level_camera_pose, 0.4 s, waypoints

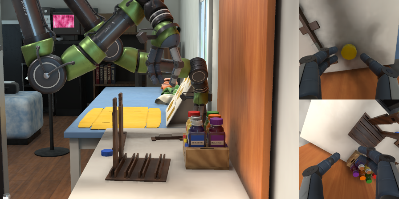R 41 142 1267, 0 100 0, -63 0 78, 41, tips 0 -30 145, 12 28 147, -12 29 146. L 199 392 1840, -2 100 -6, 34 7 94, 51, tips 0 35 145, 12 -34 146, -12 -34 146. Base. Camera 425, 0 15 99, 100 0 0
R510535567500600500437500578041t500500500i500500500m500500500 L550598710498600494534507594051t500500500i500500500m500500500 B500500500

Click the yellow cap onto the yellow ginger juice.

Ri500499500 L550602710498600494534507594052i500499500m500499500
